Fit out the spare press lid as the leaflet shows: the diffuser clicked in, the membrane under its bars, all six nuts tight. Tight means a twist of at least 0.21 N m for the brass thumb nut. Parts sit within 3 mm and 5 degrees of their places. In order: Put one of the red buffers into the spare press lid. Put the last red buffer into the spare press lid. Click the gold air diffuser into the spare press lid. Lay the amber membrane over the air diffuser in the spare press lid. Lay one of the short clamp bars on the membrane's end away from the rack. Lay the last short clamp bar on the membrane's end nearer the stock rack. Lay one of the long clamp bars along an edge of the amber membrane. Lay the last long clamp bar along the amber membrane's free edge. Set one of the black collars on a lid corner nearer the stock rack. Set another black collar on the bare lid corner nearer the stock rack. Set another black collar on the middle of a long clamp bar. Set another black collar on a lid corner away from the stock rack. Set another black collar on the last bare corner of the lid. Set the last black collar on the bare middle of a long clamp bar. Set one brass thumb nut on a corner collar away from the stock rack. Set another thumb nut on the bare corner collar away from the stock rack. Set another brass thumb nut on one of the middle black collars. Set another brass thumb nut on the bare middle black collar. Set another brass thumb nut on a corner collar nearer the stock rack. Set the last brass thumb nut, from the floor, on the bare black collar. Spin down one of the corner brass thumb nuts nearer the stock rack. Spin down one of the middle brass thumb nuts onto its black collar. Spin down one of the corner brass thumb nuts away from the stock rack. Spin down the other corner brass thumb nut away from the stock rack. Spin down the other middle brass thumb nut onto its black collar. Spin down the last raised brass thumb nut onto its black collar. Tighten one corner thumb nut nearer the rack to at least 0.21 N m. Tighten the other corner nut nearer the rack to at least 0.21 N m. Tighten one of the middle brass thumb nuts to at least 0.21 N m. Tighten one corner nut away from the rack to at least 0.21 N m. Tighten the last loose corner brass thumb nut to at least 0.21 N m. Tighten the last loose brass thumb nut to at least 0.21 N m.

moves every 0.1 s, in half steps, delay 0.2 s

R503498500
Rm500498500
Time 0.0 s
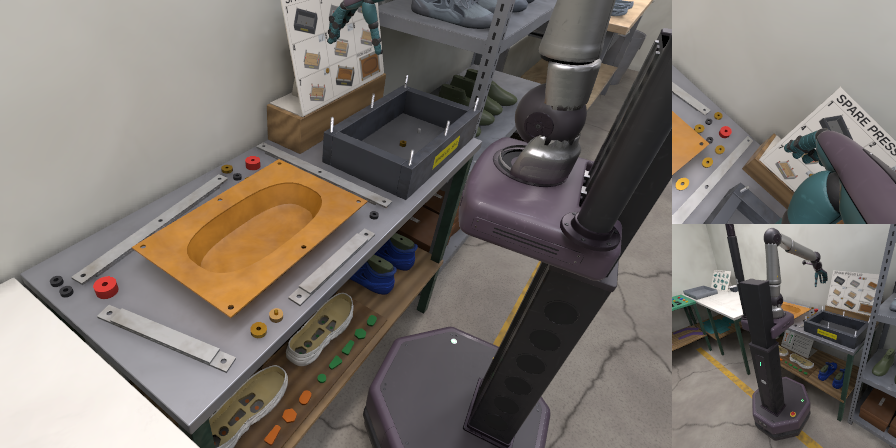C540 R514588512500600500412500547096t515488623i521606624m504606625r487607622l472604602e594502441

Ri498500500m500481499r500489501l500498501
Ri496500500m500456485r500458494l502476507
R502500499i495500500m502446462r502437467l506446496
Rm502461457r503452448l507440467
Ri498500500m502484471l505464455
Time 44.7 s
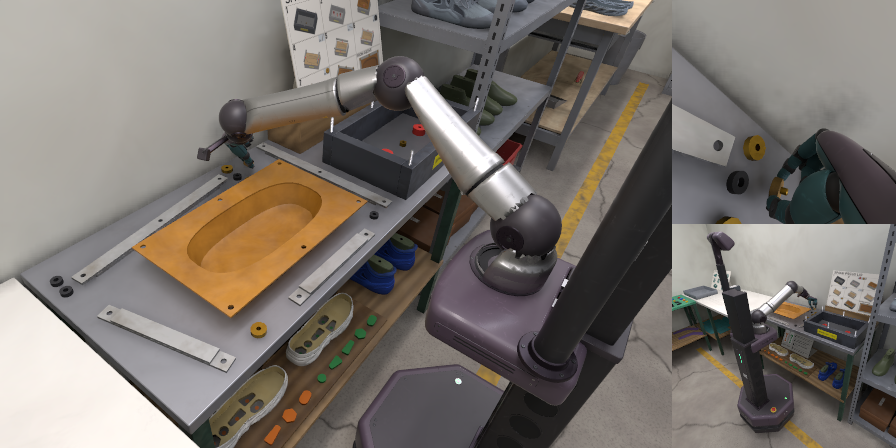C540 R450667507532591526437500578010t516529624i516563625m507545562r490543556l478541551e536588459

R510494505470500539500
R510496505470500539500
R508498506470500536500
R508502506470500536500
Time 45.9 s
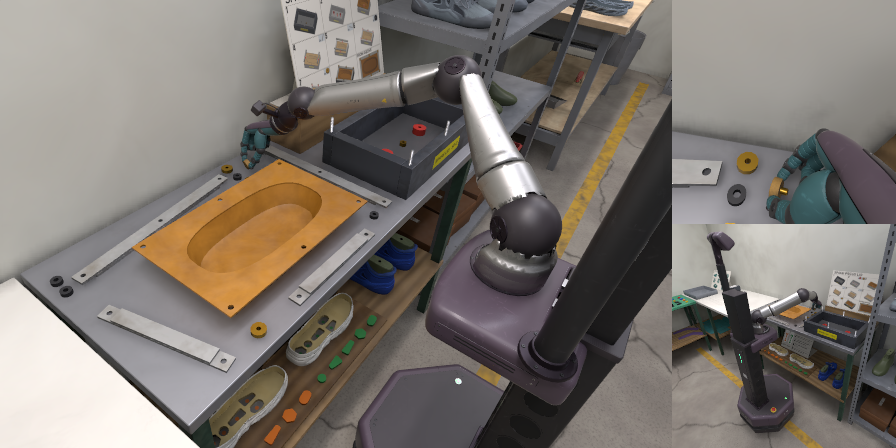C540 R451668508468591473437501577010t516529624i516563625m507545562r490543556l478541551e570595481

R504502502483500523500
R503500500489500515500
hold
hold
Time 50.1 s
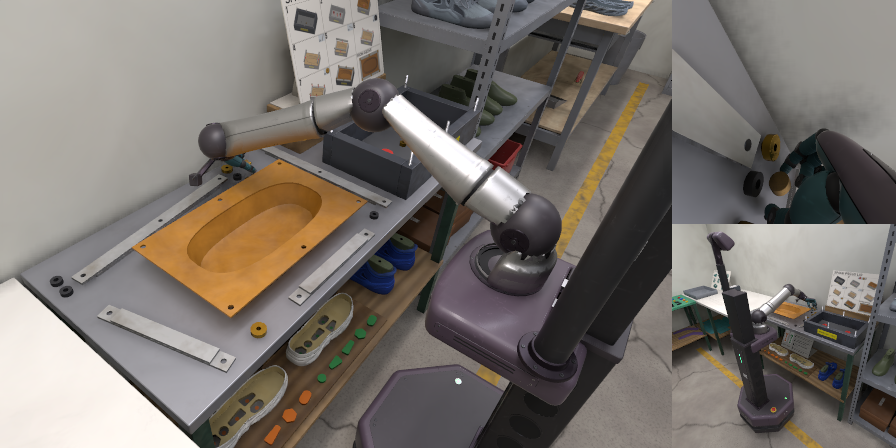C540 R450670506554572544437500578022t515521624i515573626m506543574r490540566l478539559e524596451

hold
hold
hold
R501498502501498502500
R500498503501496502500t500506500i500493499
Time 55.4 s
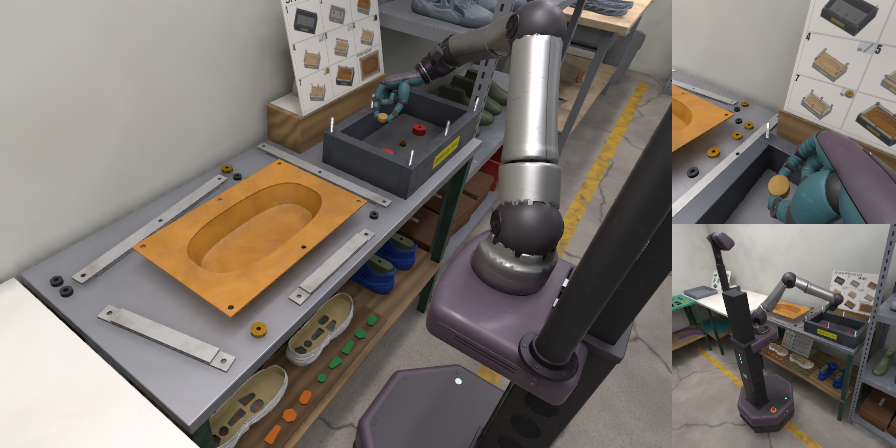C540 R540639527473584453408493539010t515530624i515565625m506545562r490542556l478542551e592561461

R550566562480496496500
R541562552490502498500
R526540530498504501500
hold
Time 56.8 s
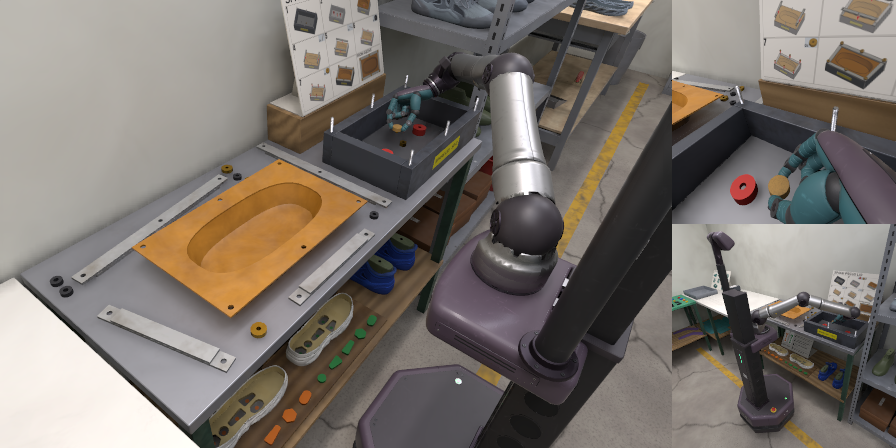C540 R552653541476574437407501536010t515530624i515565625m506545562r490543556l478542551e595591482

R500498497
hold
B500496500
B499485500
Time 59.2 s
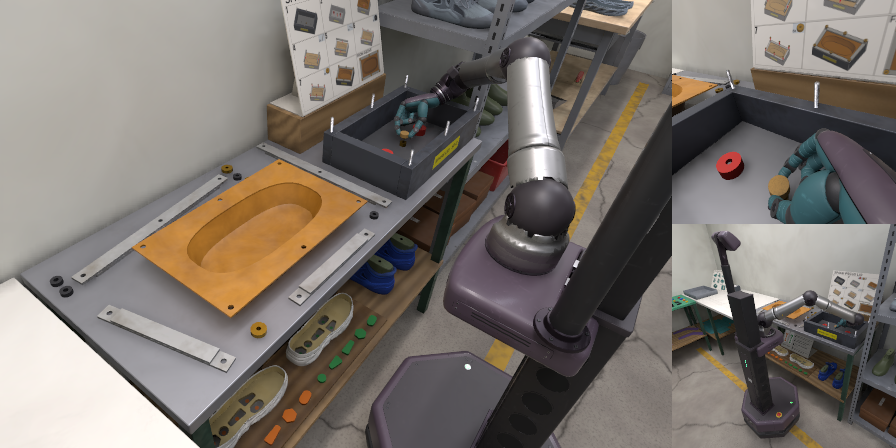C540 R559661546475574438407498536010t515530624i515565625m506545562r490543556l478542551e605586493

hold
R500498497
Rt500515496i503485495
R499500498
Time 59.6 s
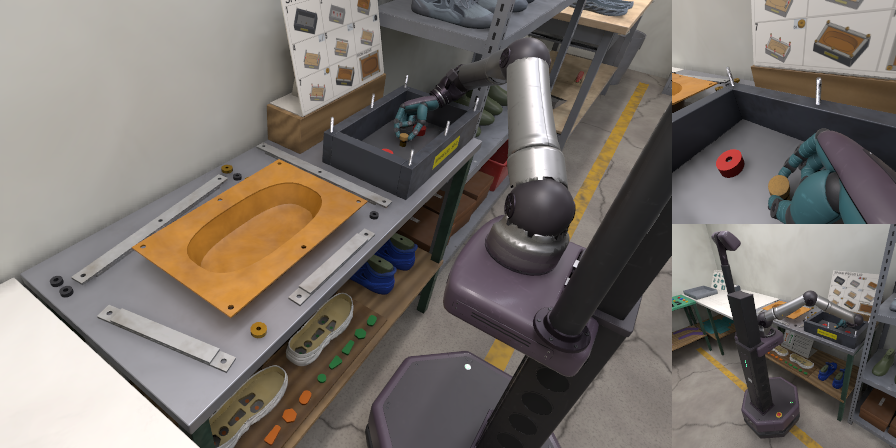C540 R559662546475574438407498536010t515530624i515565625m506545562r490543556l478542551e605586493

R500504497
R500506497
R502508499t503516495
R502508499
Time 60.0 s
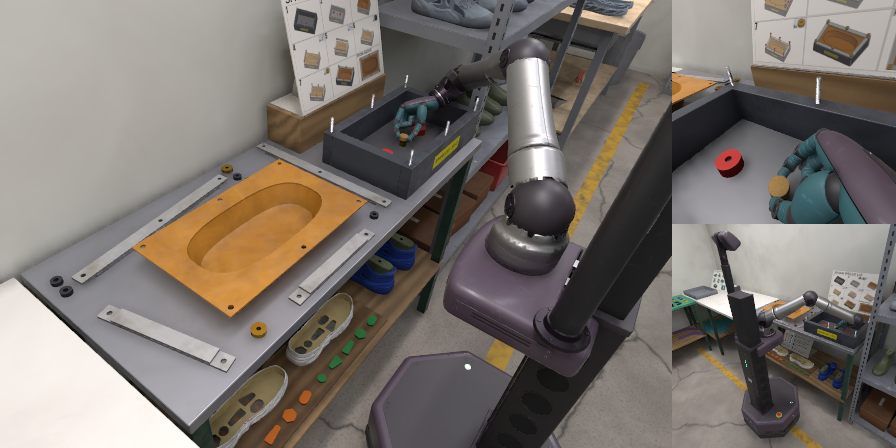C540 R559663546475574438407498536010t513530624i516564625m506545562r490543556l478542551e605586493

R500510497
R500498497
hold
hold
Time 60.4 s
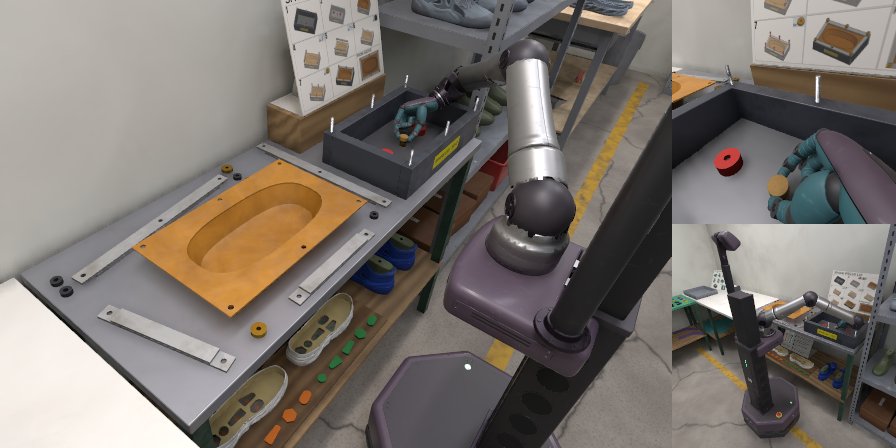C540 R559664546475574438407498536010t515530624i517564624m506545562r490543556l478542551e605587493

hold
hold
hold
hold
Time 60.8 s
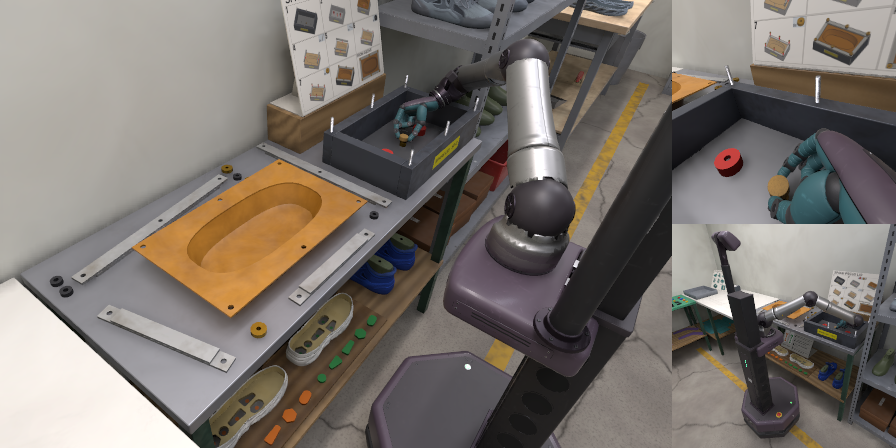C540 R559663546475574438407498536010t514530624i517564624m506545562r490543556l478542551e605587493

R500502497
hold
R500504497
hold
Rt503517495i501486496
hold
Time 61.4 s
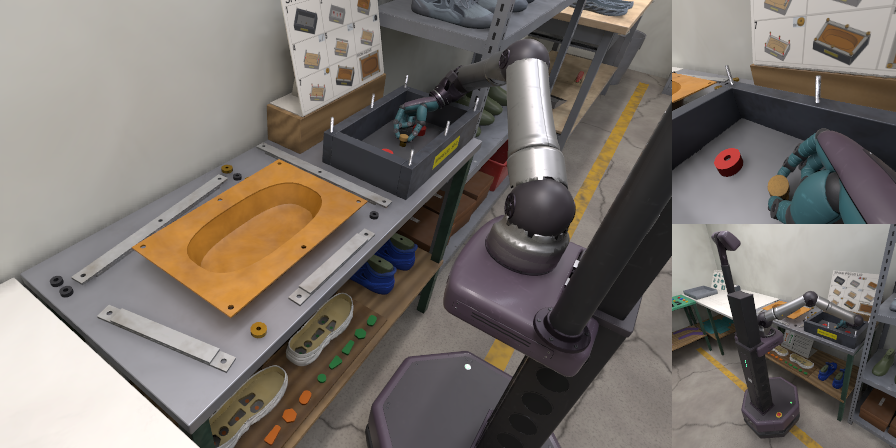C540 R559663546475574438407498536010t514530624i517564624m506545562r490543556l478542551e605587493

R500502497
R500500497
hold
R502498496
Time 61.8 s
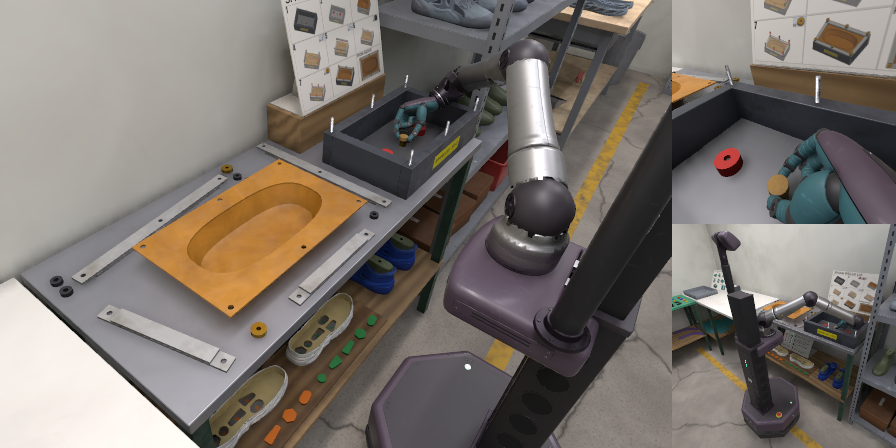C540 R559663546475574438407498536010t516530624i516565625m506545562r490543556l478542551e605587493

R503498495
hold
R500496494t500516495
R497496497
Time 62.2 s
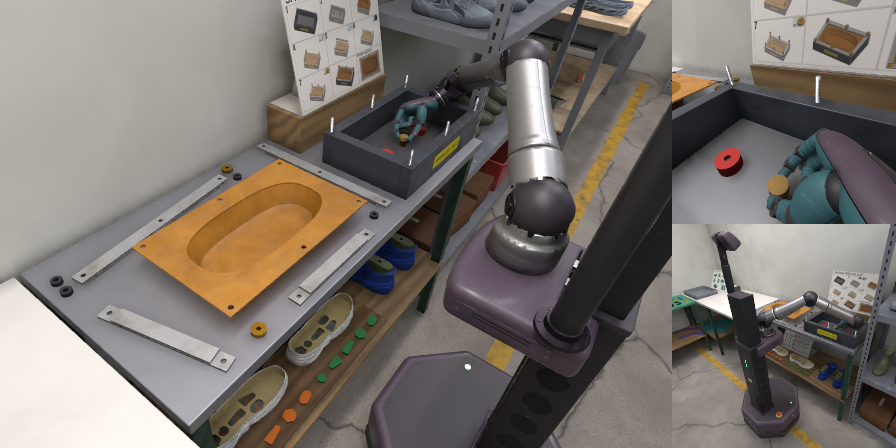C540 R559663546475574438407498536010t516530624i515565625m506545562r490543556l478542551e606587493

R499500498
R499504498
R499506498
R500506497
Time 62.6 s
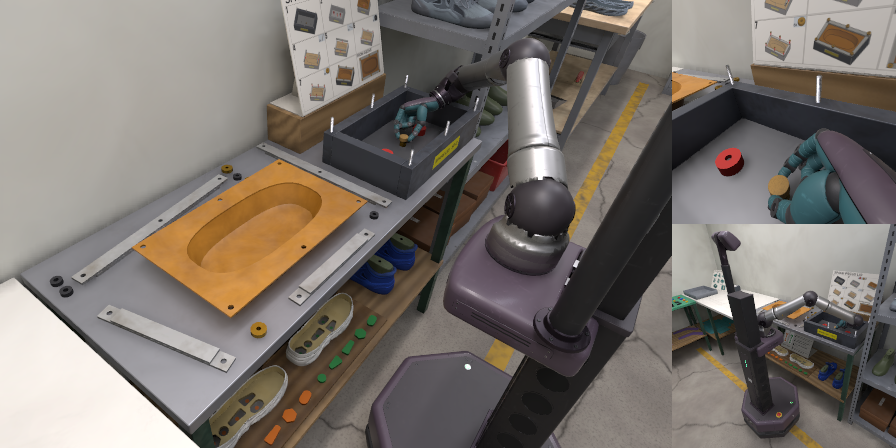C540 R559663546475574438407498536010t515530624i515565625m506545562r490543556l478542551e606587493

R500506497
R500508497
R500508497
R500510497
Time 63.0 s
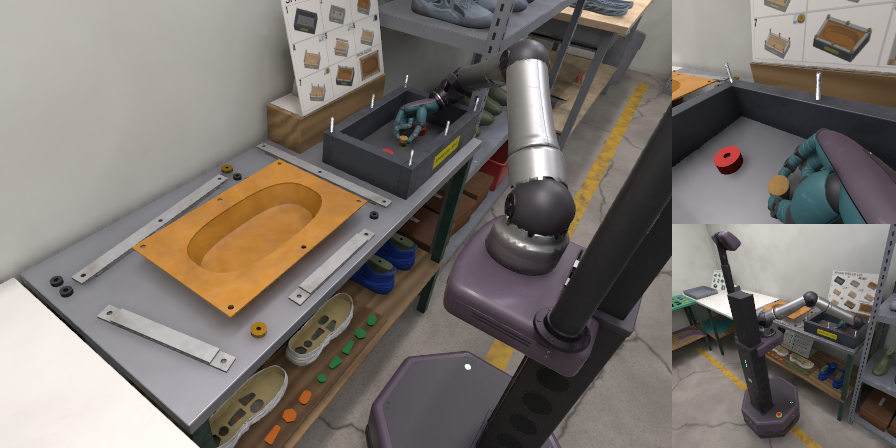C540 R559665546475574438407498536010t515530624i515565625m506545562r490543556l478542551e606587493

R500512497
R500512497
R500512497
R500514497
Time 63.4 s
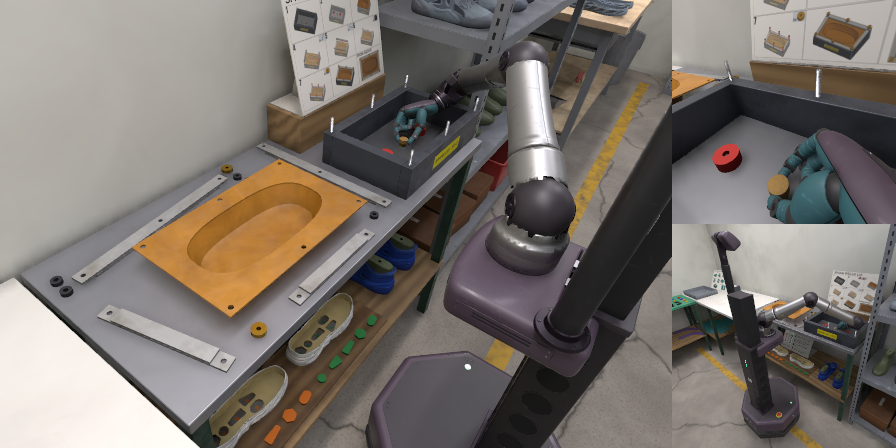C540 R559666546475574438407498535010t516530624i516565625m506545562r490543556l478542551e606588494

hold
R499514496499500498500
R500514494499498498500
R502514496t498515495
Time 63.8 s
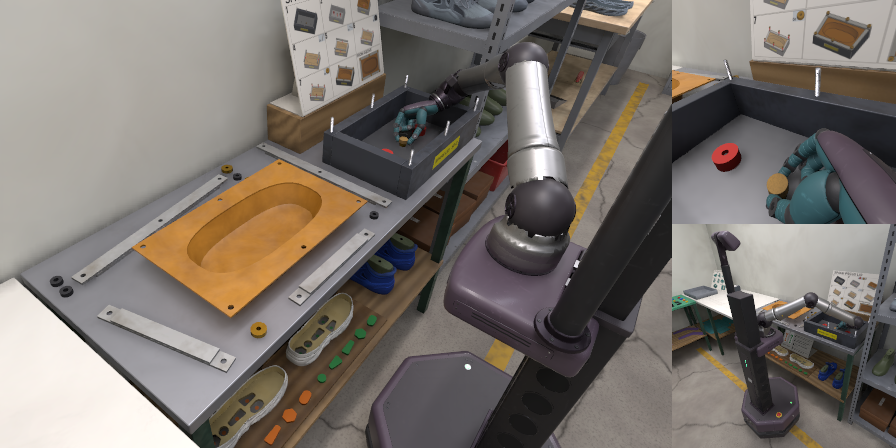C540 R559666546475574438406498535010t517530624i516565625m506545562r490543556l478542551e606589494

R502514496499498498500
R502514496
R500514494499498498500
R500514494
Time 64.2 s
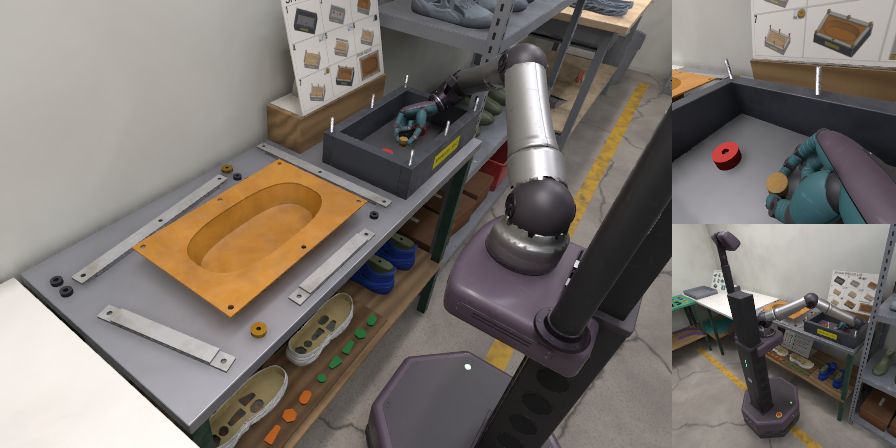C540 R559667546475574437406498534010t518530624i516565625m506545562r490543556l478542551e605590495

R500512494t497515496i502485495
R500514494498500501500
hold
R499498498500500500500
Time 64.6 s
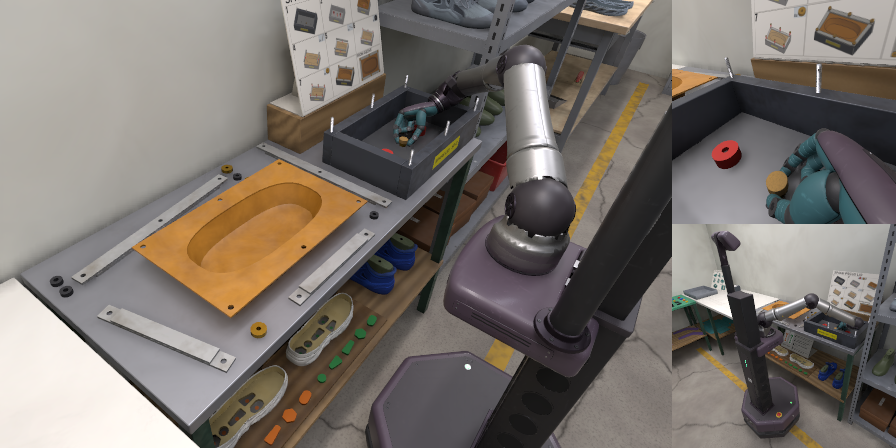C540 R559667546476573437406498534010t518530624i516565625m506545562r490543556l478542551e605591495

R499498498
hold
Rt496515495
hold
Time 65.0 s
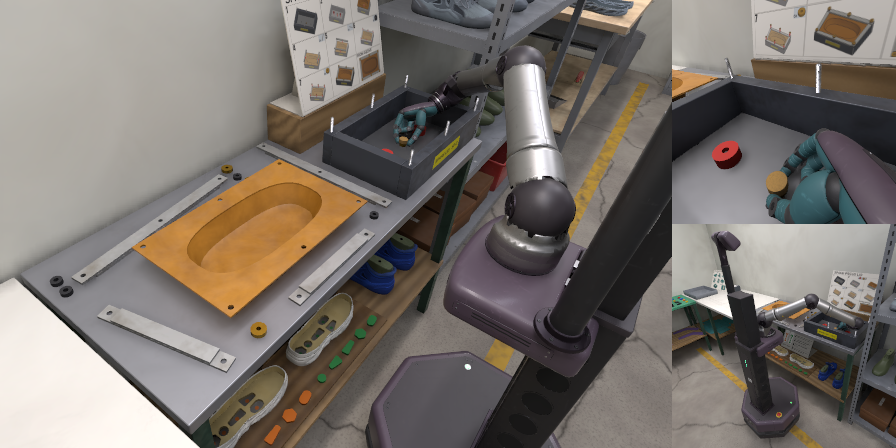C540 R559667546476573436406498534010t517530624i515565625m506545562r490543556l478542551e605591495

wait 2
R502496499
R502494499
R502492499
hold
R500492500
R500492500
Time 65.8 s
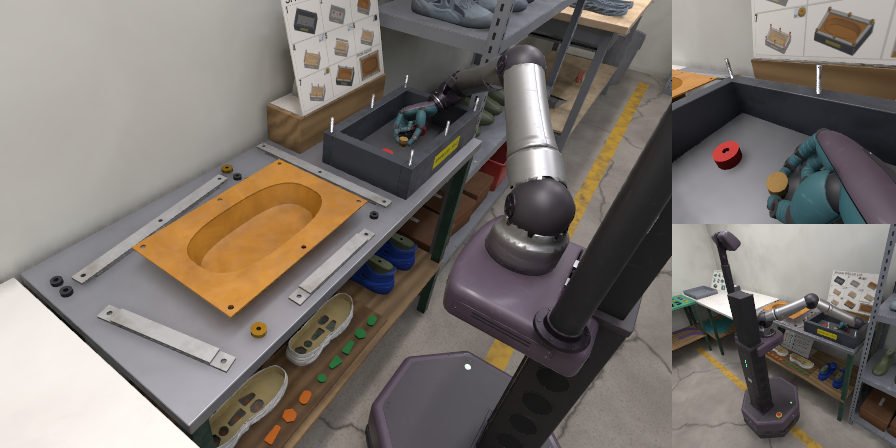C540 R559667546476573436406498534010t516530624i515565625m506545562r490543556l478542551e605590495

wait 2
R502492499t497513496i502486496
Rt499505499i501494499
R500490500t500499500i500501500
Rt501497500i500502500
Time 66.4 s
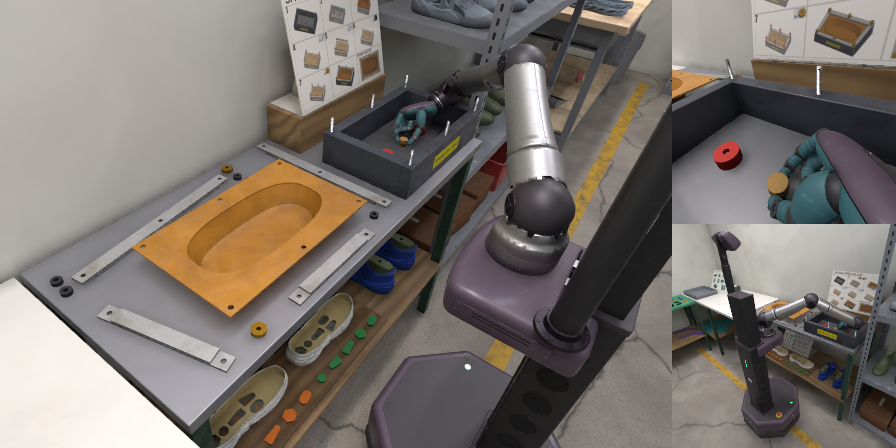C540 R559667546476573436406498534010t515530624i515565625m506545562r490543556l478542551e605590495

R502492499t501496500i500504500
R500492497t500501500i500500499
R499470493504502499500t500493500i500507500m500499503r500498502l500499502
R500444487507504496500t500481500i500519500m500498507r500497504l500499503
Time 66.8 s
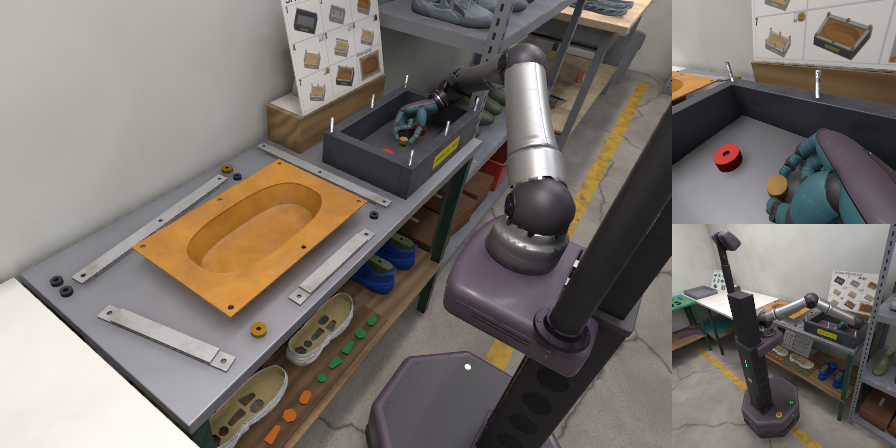C540 R559665546476573436406498534016t515526624i515569625m506545562r490543556l478542551e606590495

R498424473519506492500t500479500i500519501m500499508r500498507l501498506
R496418459528510487500i500512500m500499507l500499503
R496416449535514483500m500500505r500500504
R496418446537514482500l500500502
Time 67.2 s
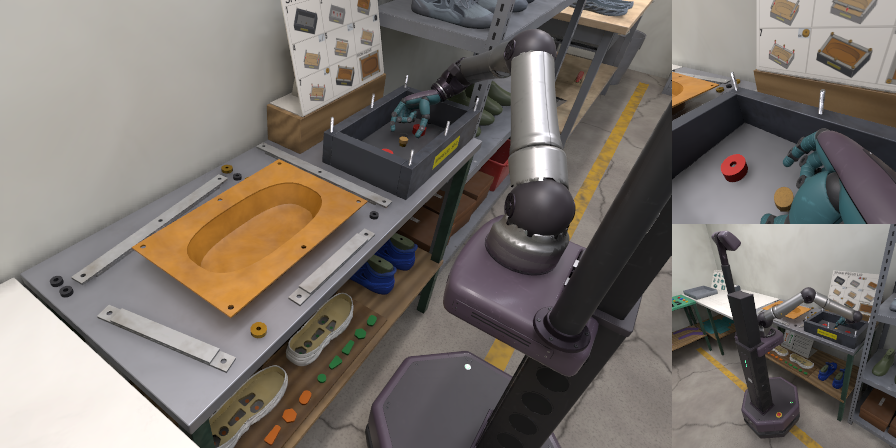C540 R559656544476578442407498536042t515508624i515587625m506543570r490540562l478540555e606581490

R496420443537514482500i500501500r500500502
R495422441537514482500m500500501r500500502
R493422440536514480500l501500501
R493424440536514480500
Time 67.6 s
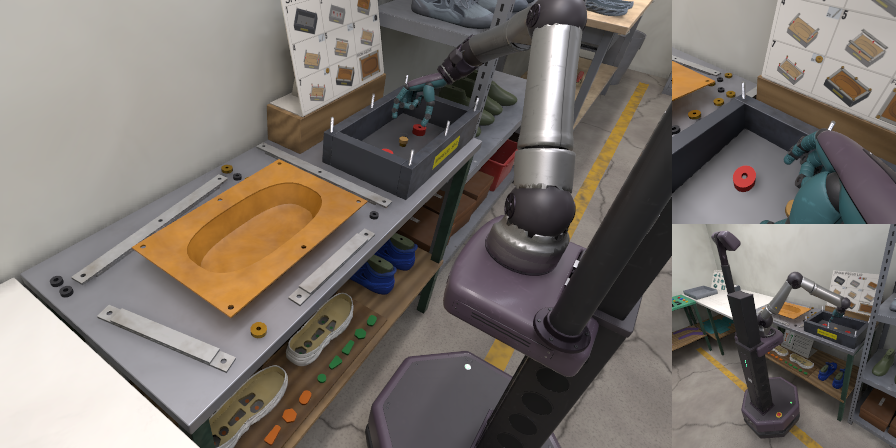C540 R558643536481591463410499544046t515505624i515589625m506543574r490540565l478540558e604558471

R493426440534514479500l500500501
R493430440533514480500l500499501
R494440447528512481500
R495452457524510485500
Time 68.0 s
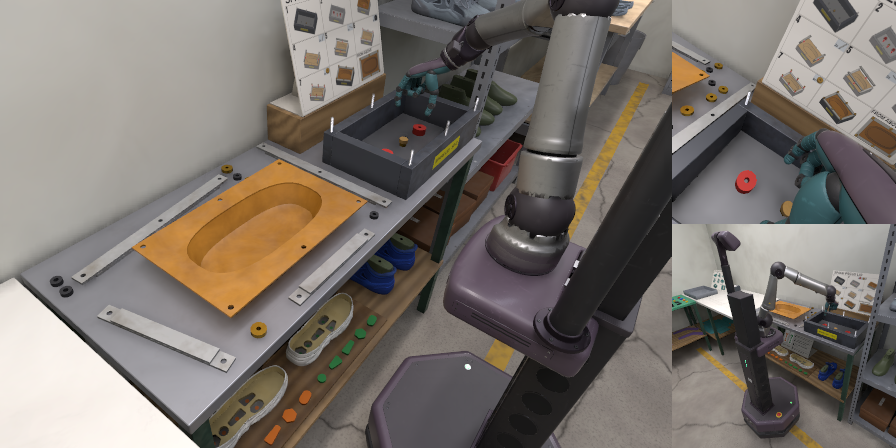C540 R557630526491599485415500552047t515505624i515589625m506543574r490540566l478540559e600544447

R496470474515506490500
hold
hold
hold
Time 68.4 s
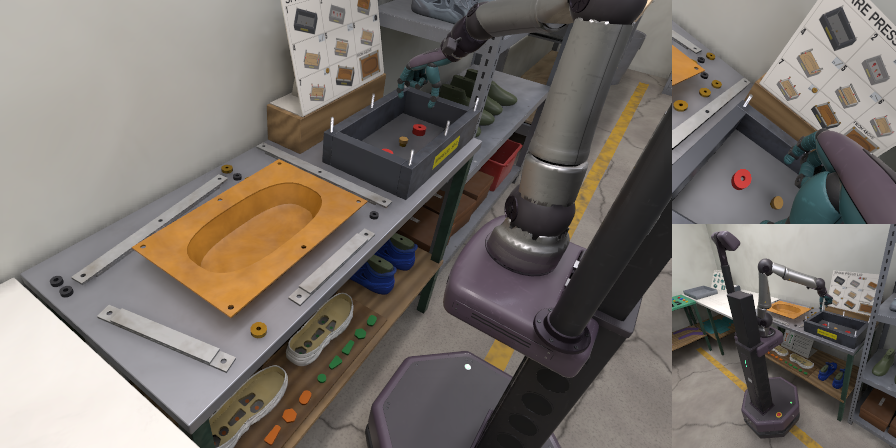C540 R556622520499600499418500557047t515505624i515589625m506543574r490540566l479539559e599539428

hold
hold
R502500499
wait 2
Rt500498501i500503500m500500501
Rt500489500i501513497m499505512r500499505l500500502
Rt498475495i503527491m498527535r498509529l500500517
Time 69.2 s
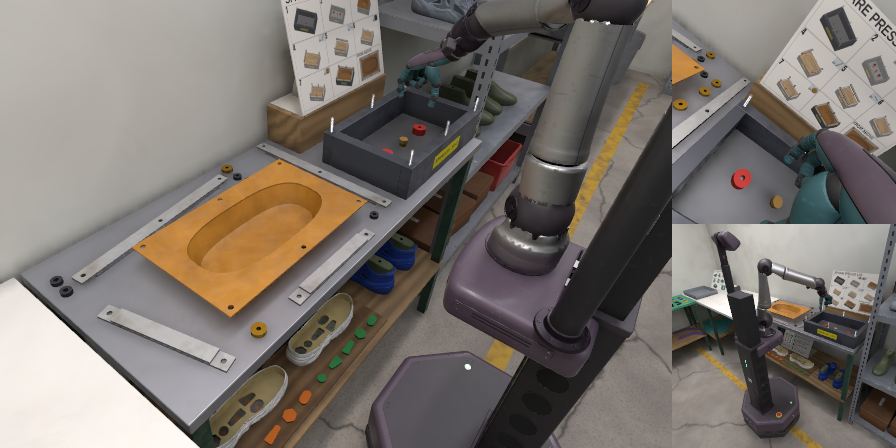C540 R556622520500600499418500557047t515504624i515589625m506543574r490540566l479539559e599539427

Rt499468487i505533484m498564537r495543547l497519540
Rt499472484i505523488m499577518r494580533l493561537
Ri503514491m500553499r497573509l490582505
Rt501494494m500523494r503541493l491561483
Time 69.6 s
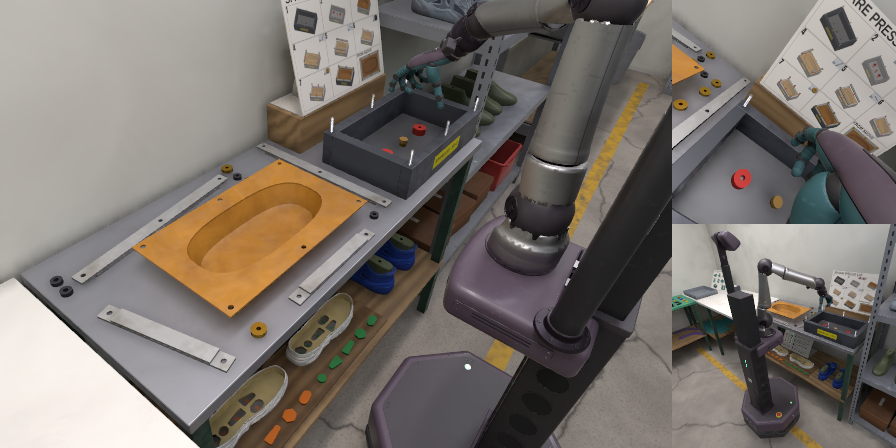C540 R556622520500600499418500557096t514474617i519621613m504589616r486566610l477548593e599539427

Rt501498497m500509496r503516492l499524484
Rm500506497r502509495l501506494
R491502489t501507506i500486511m500489509r500491508l504494506
R471504472t501512509m500488510r500490509l503493508
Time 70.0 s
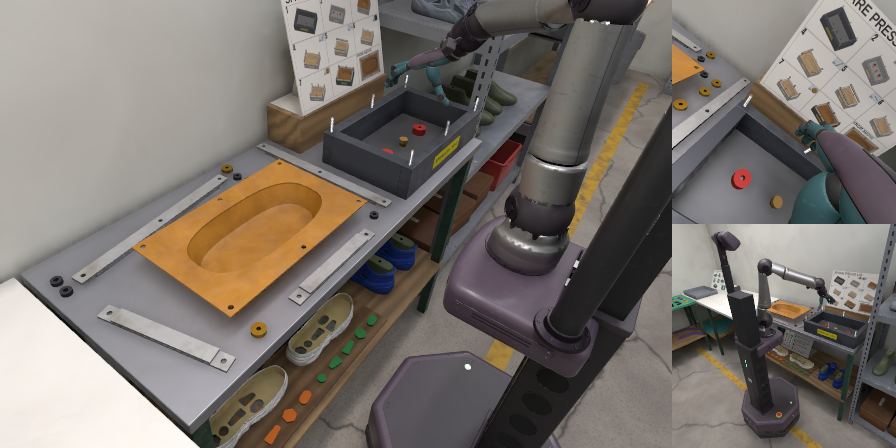C540 R556622520499600499418500557096t514464607i521630607m504628610r487626607l469622587e599539427

R447506450498500501500t500512508i500485510m500487509r500488509l502492508
R426508432t500509506m500495504l501491508
R414510421t500505503i501494503m500495503r500494503l500495504
R409512415498500501500t500503502m500495503r500495503l500496503
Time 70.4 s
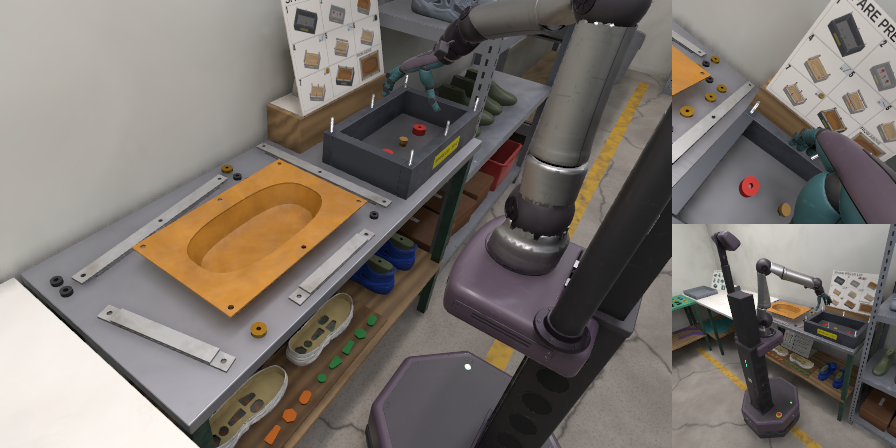C540 R550623514499600498418500557096t515476616i521614619m504616620r487616616l472614595e599538425

R408512413t500503502i500498501
R408514413500500503500i499500500m500499500
R409516415500502503500t500500499i500497502m500498501
R409516415t500499499i500500501m500500501
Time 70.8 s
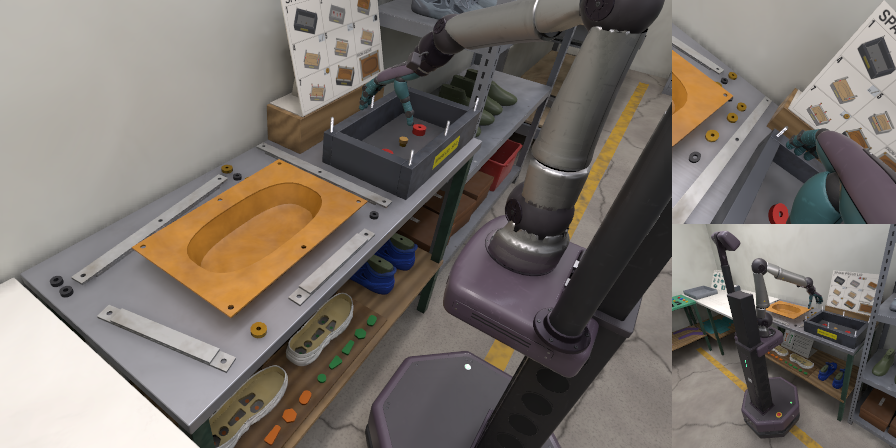C540 R534625500499600498418500557096t515481620i521610621m504611623r487611620l472609599e599538419

R409516412t500503501i500501500m500501500
R409516412497500503500t500510504i500498500m500499500
R411518411t500502502i500500499m500500499
R412520412t500499500
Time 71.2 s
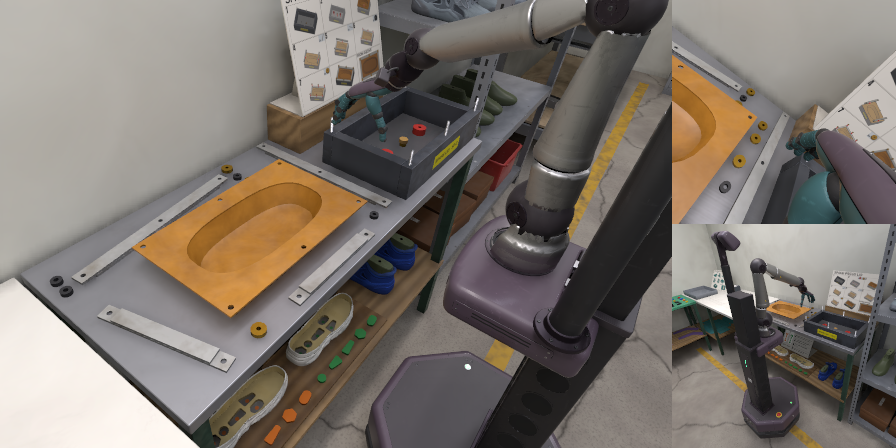C540 R517628484498600498418500558096t515483620i521610622m504611623r487611620l472609599e599538417

R411520411500500503500t500497499
R411522411i500501500
R412522409498502504500m500500501
R413522411
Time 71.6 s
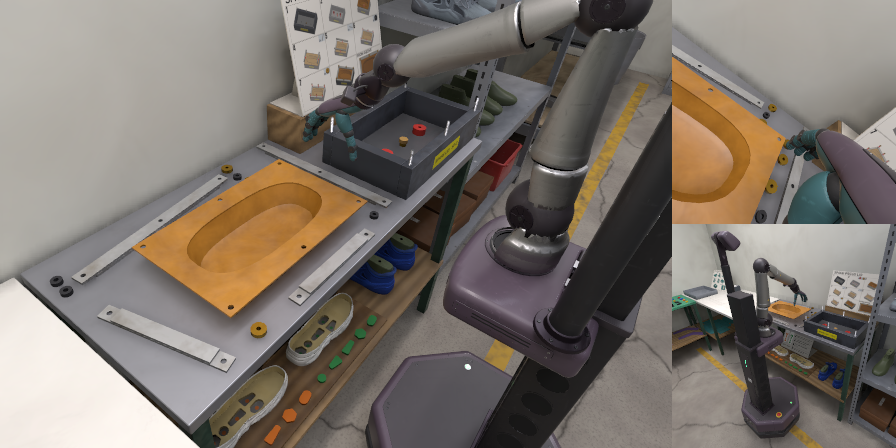C540 R501632469497600497418500557096t515484621i521610621m504611623r487611620l472609599e596538420

R415522410
R413522411
R415522412498500504500
R416522414
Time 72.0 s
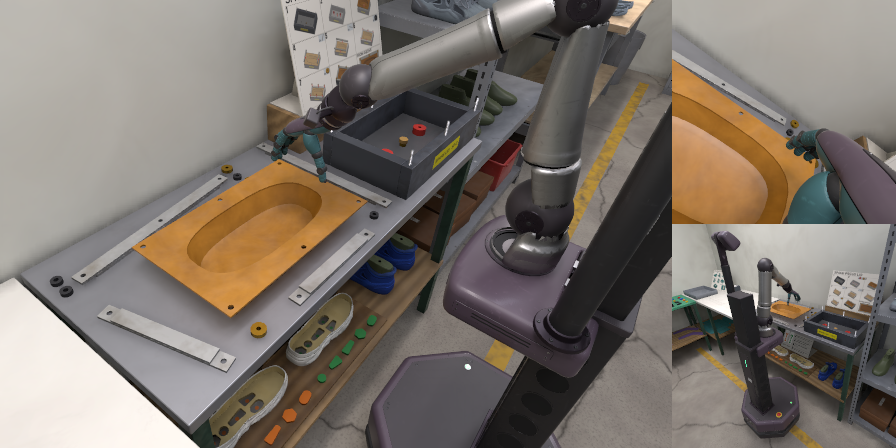C540 R485636453496600496419499558096t515484621i521610622m504611624r487611620l472609599e587539425

R427526423
R447534440
R469534463
R487520485
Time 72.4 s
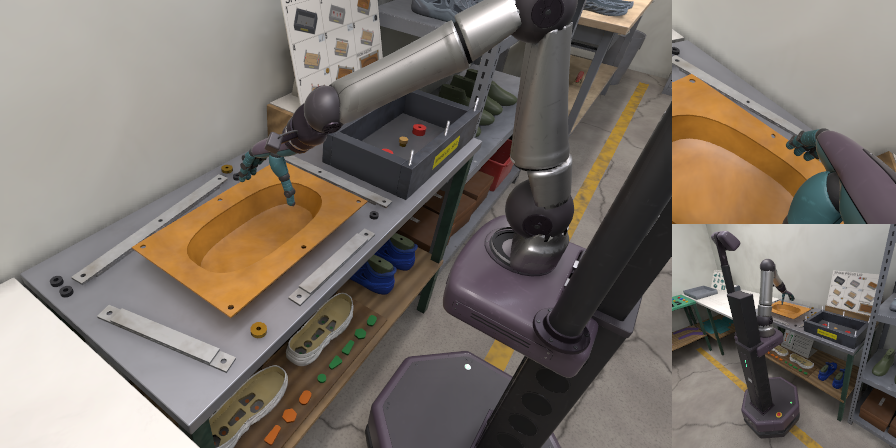C540 R471641438495600495419498558096t515484621i521610622m504611624r487611620l472609599e574542425

hold
R503500500
hold
hold
hold
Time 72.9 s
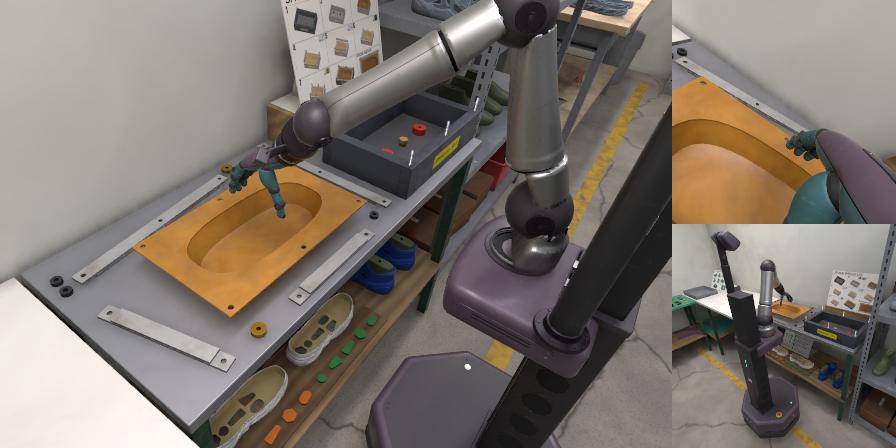C540 R468645435495600495419498558096t515484621i521610622m504611624r487611620l472609599e568544424

hold
R504496502
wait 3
R501526502
R501554502500502500500
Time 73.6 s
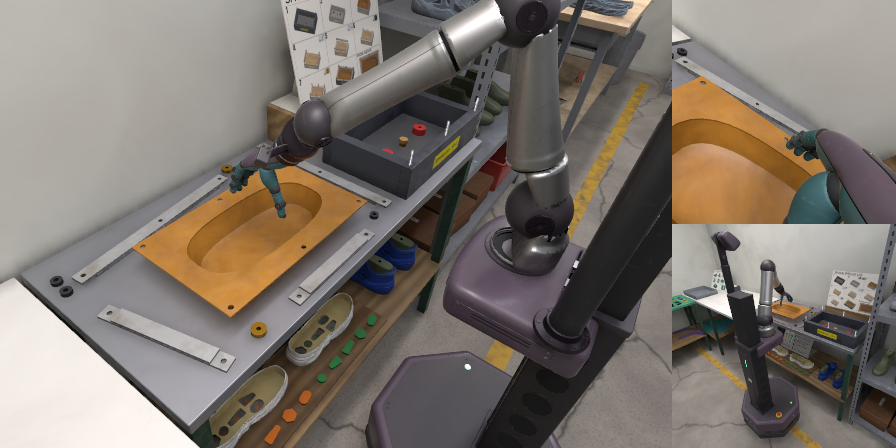C540 R468644435495600495419498558096t515484621i521610622m504611624r487611620l472609599e569544424

R501582502e449522496
R501588502
R501580502
R503562500t500495497i500505497m500506496r500506496l500505496
